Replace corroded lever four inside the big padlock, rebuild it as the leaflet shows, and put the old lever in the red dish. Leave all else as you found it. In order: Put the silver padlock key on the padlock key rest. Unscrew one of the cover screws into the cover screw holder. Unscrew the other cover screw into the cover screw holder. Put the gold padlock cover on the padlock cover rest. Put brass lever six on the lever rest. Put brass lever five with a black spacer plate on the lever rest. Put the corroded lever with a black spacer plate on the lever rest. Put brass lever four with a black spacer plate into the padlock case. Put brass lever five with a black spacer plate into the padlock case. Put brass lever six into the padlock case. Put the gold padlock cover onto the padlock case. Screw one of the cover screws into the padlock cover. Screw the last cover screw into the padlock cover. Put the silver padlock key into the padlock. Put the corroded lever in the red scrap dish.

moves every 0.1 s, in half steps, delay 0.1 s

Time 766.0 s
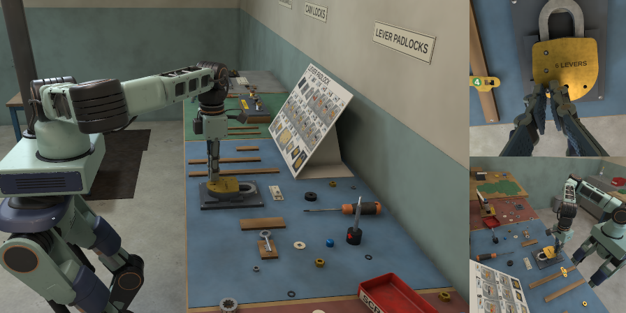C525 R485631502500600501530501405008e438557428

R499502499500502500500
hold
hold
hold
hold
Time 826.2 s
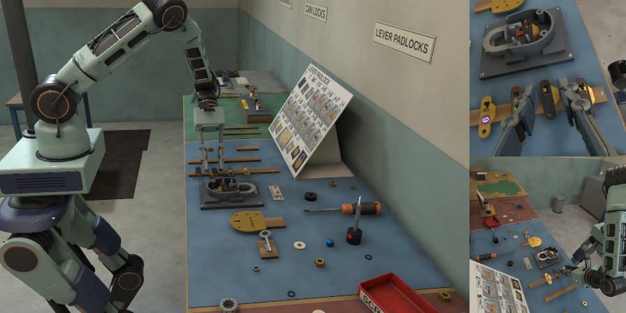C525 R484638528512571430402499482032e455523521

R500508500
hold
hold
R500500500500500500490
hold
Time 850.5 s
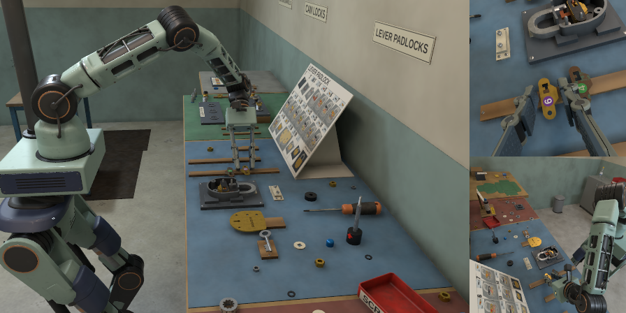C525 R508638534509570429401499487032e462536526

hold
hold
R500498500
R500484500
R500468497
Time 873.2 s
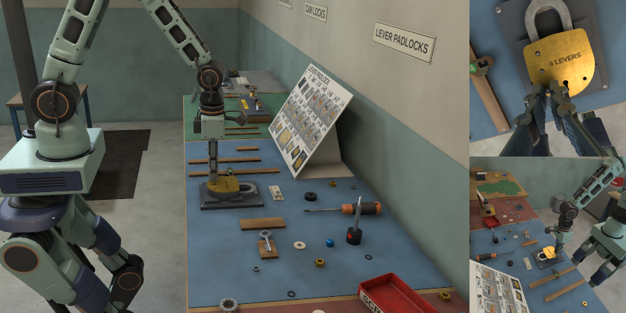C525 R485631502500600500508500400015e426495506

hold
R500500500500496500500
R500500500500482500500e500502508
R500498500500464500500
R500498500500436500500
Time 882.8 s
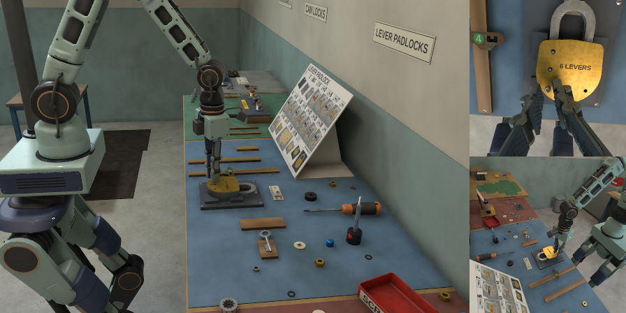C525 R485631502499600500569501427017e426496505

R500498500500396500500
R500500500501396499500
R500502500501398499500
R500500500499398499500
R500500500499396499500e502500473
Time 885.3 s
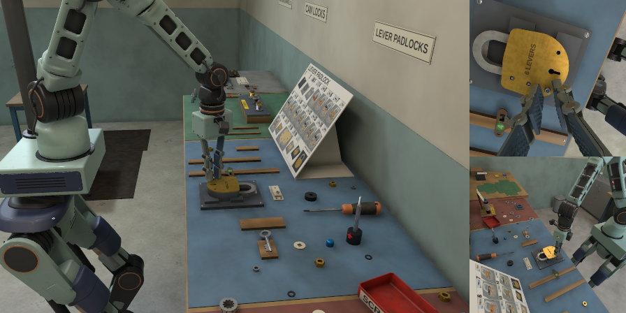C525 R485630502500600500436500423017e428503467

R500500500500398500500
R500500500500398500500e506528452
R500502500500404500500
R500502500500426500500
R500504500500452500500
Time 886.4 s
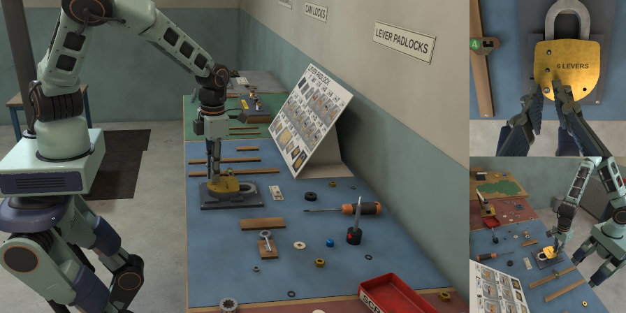C525 R485631502499600500539501408016e430511455

hold
hold
R500500500500504500500
R500500500500516500500
R500500500500536500500
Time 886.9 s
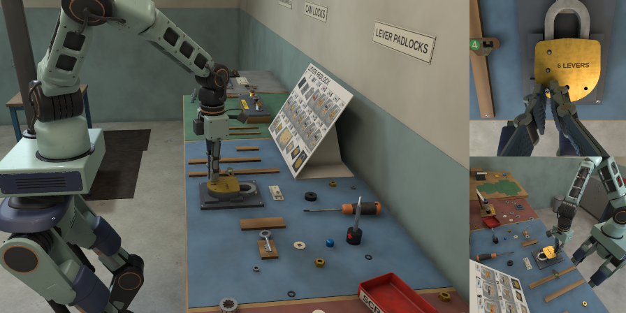C525 R485631502499600500534501406008e430510456

R500500500500566500500
R500500500500590500500
R500500500500600500500
R500500500500602500500
R500500500500602500500
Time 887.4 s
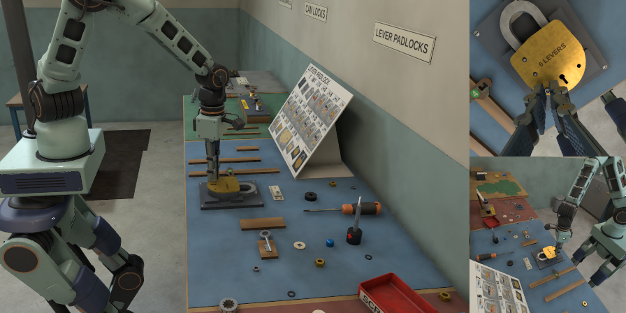C525 R485631502500600501455501411008e429504466

R500500500500602500500
R500500500499604501500
R500500500499604501500
R500500500500602500500
R500500500500602500500e497490528
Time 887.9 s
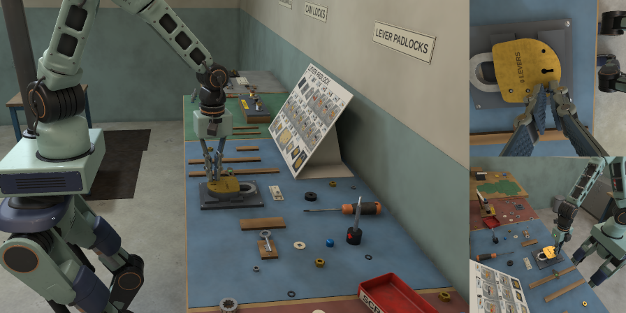C525 R485631502500600501401500488008e427499477

R500500500500602500500
R500500500500604500500
R500500500500604500500
R500500500500602500500
R500500500501602501500
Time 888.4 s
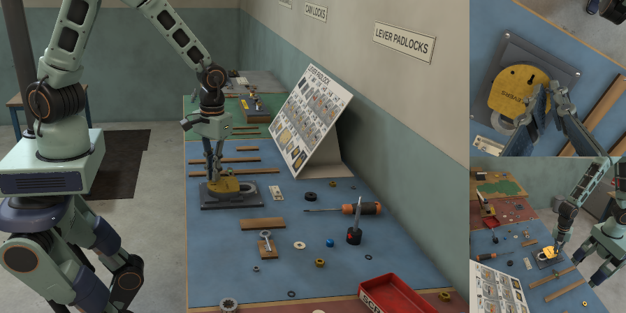C525 R485631502500600501435500576008e427497485

R500500500501602501500
R500500500499604501500
R500500500499604501500
R500500500500602500500
R500500500500604500500
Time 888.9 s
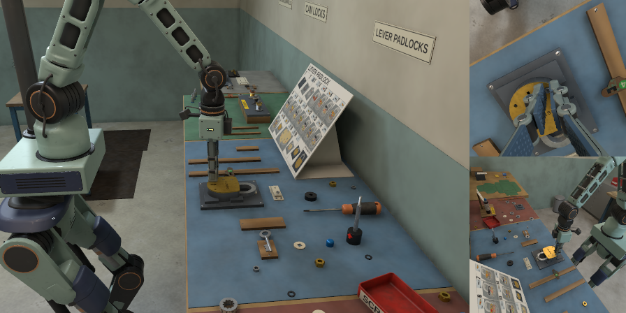C525 R485631502500600500527500596008e426496492

R499500501500604500500
R499500501500602500500e500498514
R499500501501602501500
R500500500501602501500
R499500501500602500500
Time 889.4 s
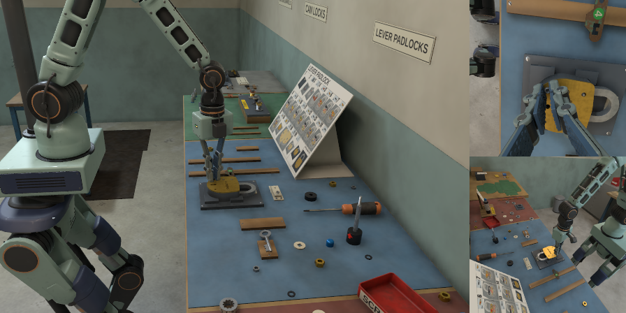C525 R485631502499600501595500530008e427495498

R499500501500602500500
R499500501500604500500
R500500500500604500500
R500500500501602501500
R500500500501602501500
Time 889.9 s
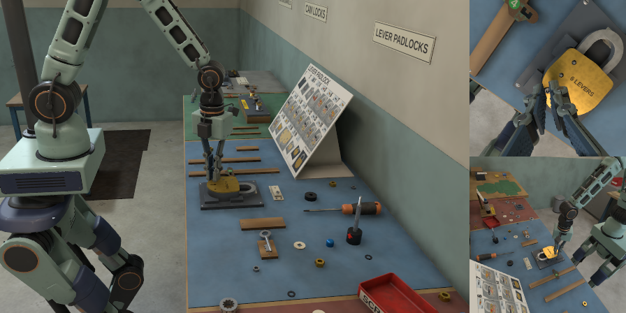C525 R485631502500600501578501437008e426495504

R499500501499602501500
R499500501499596501500
R500500500500576500500
R500500500500550500500
R500500500500524500500
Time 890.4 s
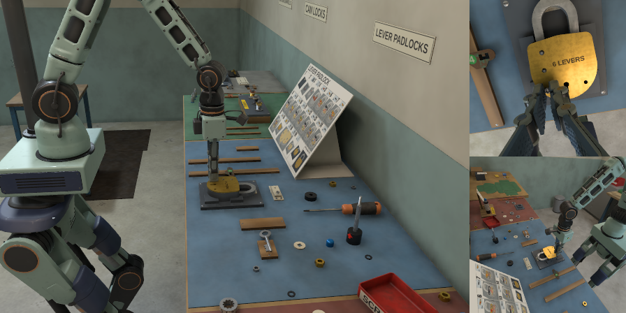C525 R485631502500600500512500401008e426496509

hold
hold
R500500500500500500509
hold
hold
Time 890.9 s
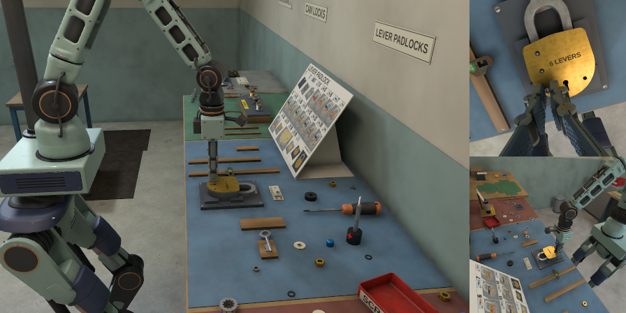C525 R485631502500600501509501400014e426496510

R500500500
R500500500500496500500
R500500500500482500500
R500500500500464500500
R500498500500434500500
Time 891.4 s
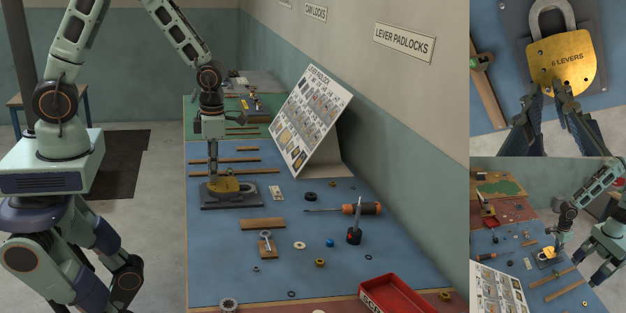C525 R485631502500600500523501403017e426496509

R501498499500408500500
R501500499500396500500
R500500500500392500500
R500500500500392497500
R500500500500392497500
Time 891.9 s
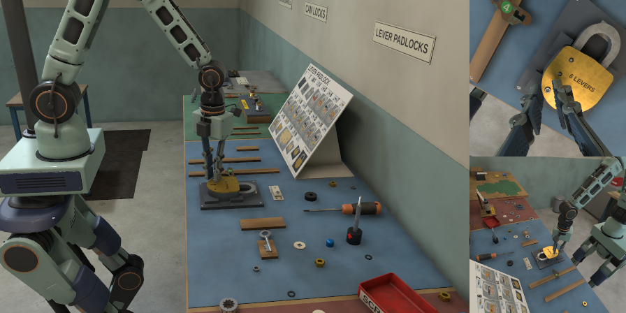C525 R485631502500600500593500463017e426495503

R500500500500392500500
R500500500500394500500
R500500500500394500500
R500500500500392500500
R500500500500394500500
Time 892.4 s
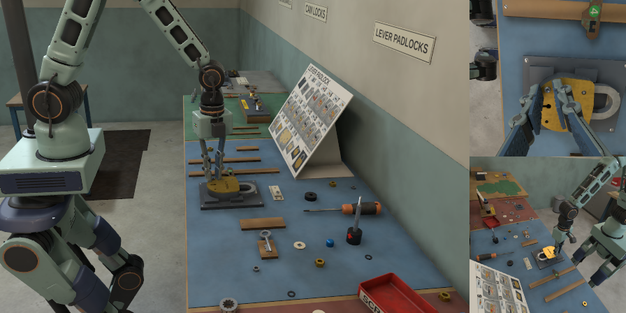C525 R485631502500600500580500560017e426495497

R500500500500392500500e499502470
R500500500500392500500
R501500499500392500500
R500500500500392500500
R500500500499392499500
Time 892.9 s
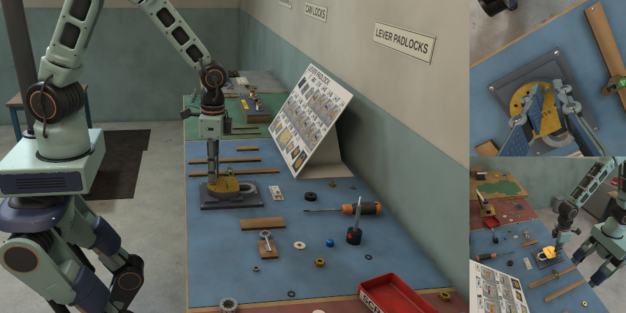C525 R485631502499600500489500599017e427496490

R500500500500394500500
R500500500500394500500
R500500500500392500500
R500500500500392500500e502506465
R500500500500392500500
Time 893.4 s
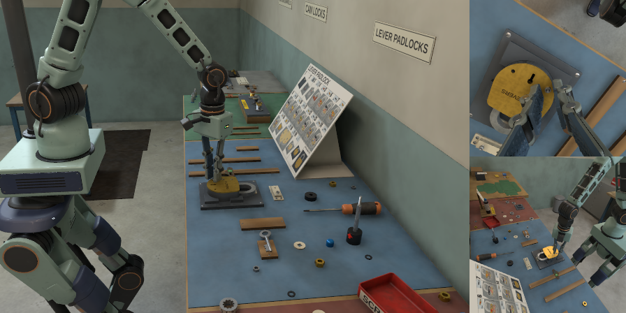C525 R485631502499600500410499543017e427497483

R500500497500392500500
R500500500500394500500
R500500500500392500500
R500502500500394500500
R500500500500392500500
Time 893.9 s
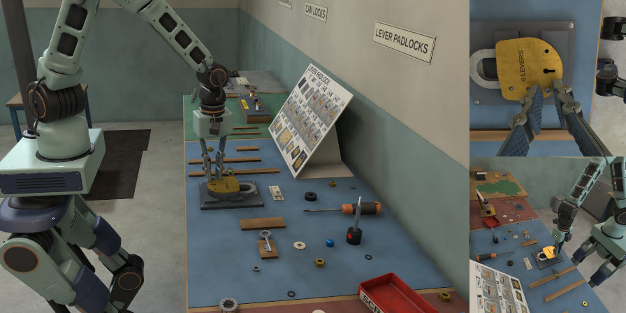C525 R485631502499600500423500437017e428500474

R500500500501392499500e505518453
R500500500500392500500
R500502500500394500500
R500502500500398500500
R499502499500422500500
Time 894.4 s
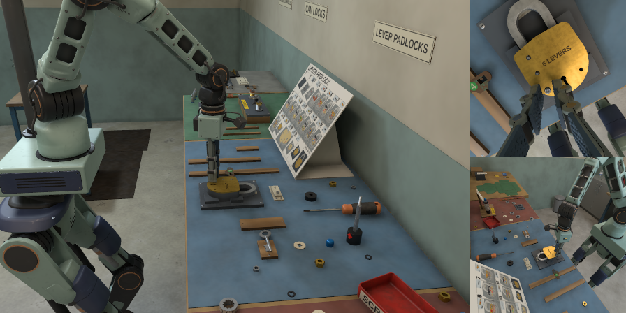C525 R485631502499600500510500401017e429506462

R500502500500450500500
R500502500500476500500
hold
hold
R500502500500500500491
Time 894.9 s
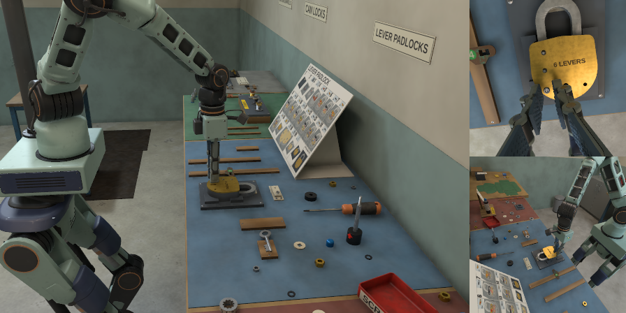C525 R485631502500600500526500403017e430508459

hold
hold
R500500500
R500500500500504500500
R500500500500518500497
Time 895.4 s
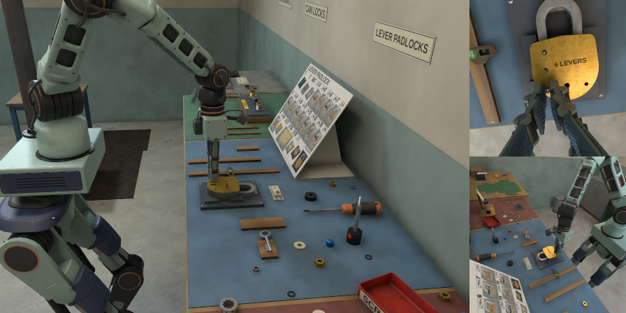C525 R485631502499600500525500403008e430507459

R500500500500536500500
R500500500500566500500
R500500500500594500500
R500500500500606500500
R500500500500608500500
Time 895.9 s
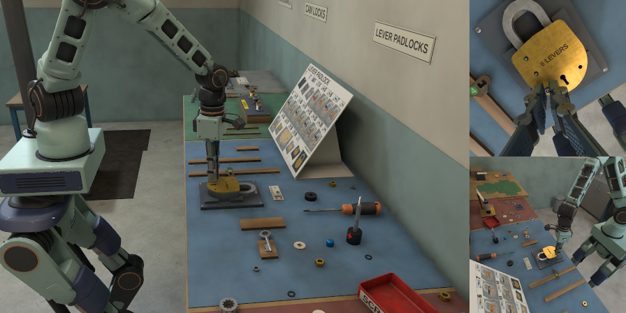C525 R485631502500600501458500409007e429503468

R500500500500608500500
R500500500500606500500e497488534
R500500500500606500500
R500500500500608500500
R500500500500608500500
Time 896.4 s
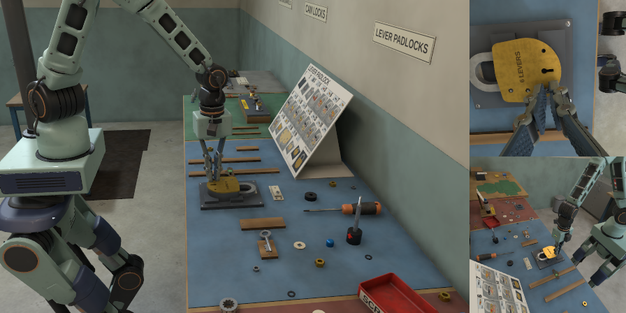C525 R485631502500600501400500499007e428499478

R500500500501608501500
R500500500501608501500
R500500500500608500500
R500500500500606500500
R500500500501606501500
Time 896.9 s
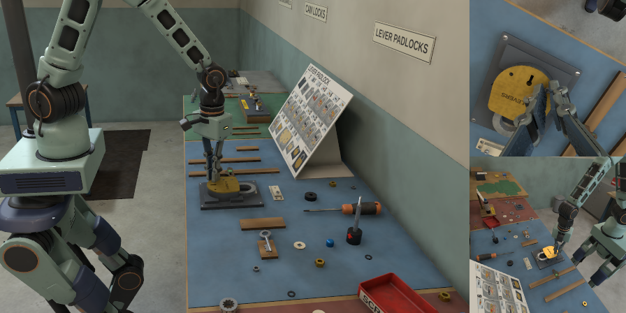C525 R485631502500600501447499585007e427497487

R501500501501608501500
R501500501500608500500
R500500500500606500500
R500500500501606501500
R500500500501608501500
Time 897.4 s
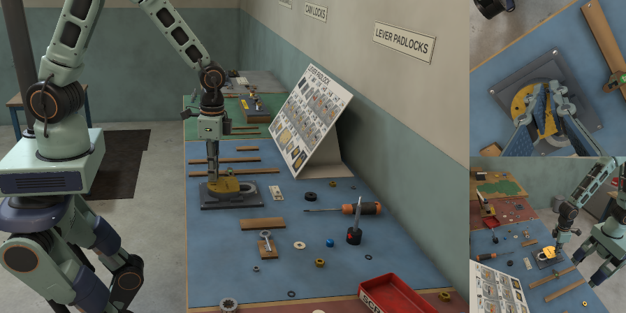C525 R485631502499600500545500589007e427496494

R500500500500608500500e498498516
R500500500500608500500
R500500500501608501500
R499500501501608501500
R499500501500608500500
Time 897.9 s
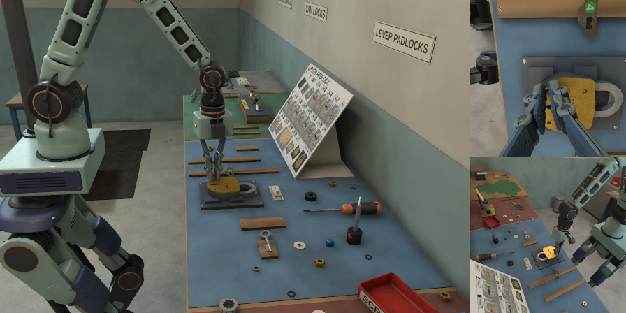C525 R485631502499600501598501517007e427496500

R499500501500608500500
R499500501500608500500
R499500501500606500500
R499500501501606501500
R500500500501608501500
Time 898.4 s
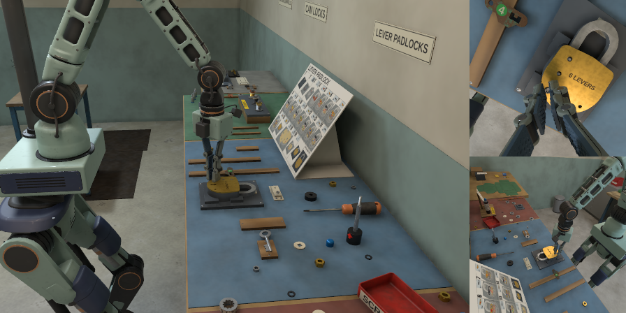C525 R485631502500600501558501418008e426496507

R500500500501604501500
R500500500500578500500
R500500500500550500500
R500500500500524500500
hold
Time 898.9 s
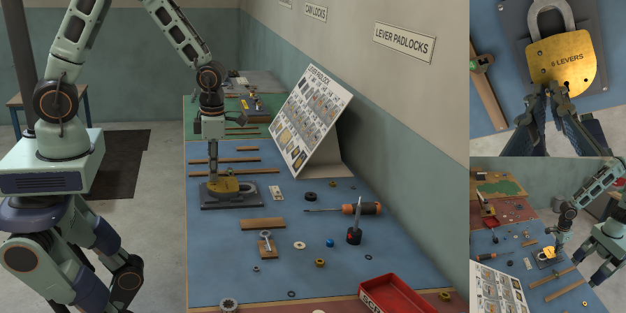C525 R485631502500600501509501400008e426496511

hold
R500500500500500500509
hold
hold
hold
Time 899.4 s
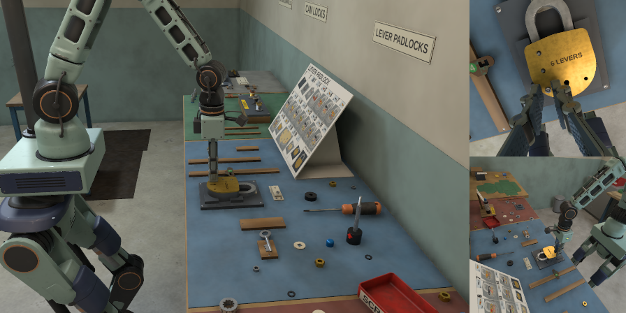C525 R485631502500600501509501400016e426496511

hold
R499494499
R499488499
R500490500
hold
hold
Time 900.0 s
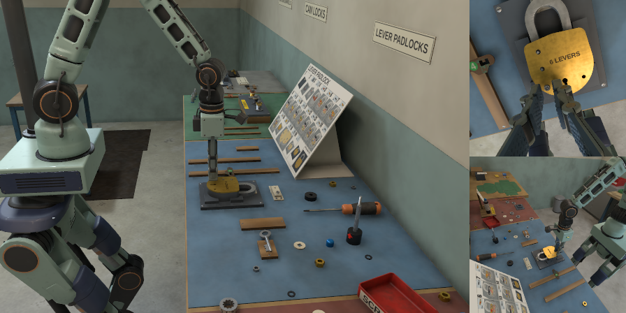C525 R485629502500600501509501400017e425495511

hold
R506500500500476500503
R513500499500448500500
R520500497499424499500
R525500498499404499500e515506475
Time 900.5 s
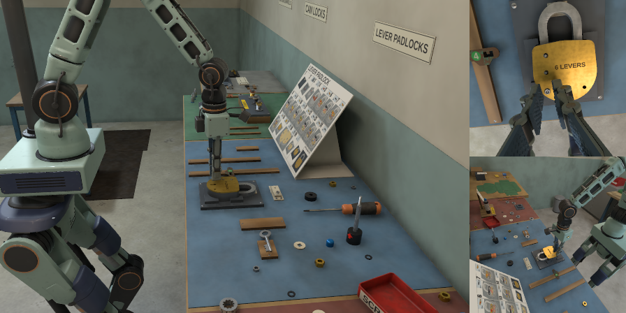C525 R488629502500600500551500414017e426496509

R527500499500396500500e519506471
R527500496500396500500
R527498496500394500500
R525500498500394497500
R525500498501394499500
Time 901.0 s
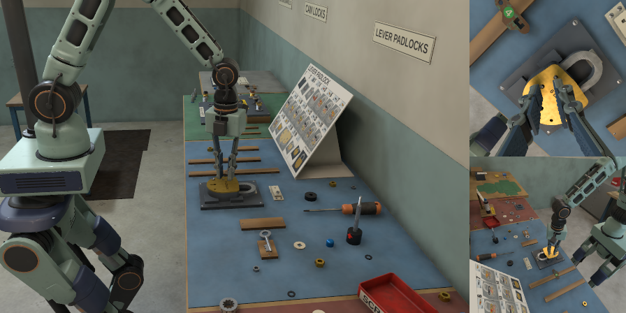C525 R495629501500600500599500488020e431498502

R527498496500394500500
R527500496499394499500
R525502498500396497500
R527500499501394499500
R525500498500394500500e518516463
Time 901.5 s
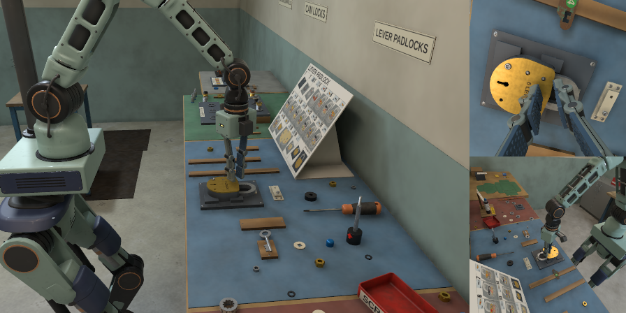C525 R503629500500600501563500578020e436501494

R525500498499394499500
R527500496499394499500
R527500496500394500500
R527500496500394500500
R525500498500396500500
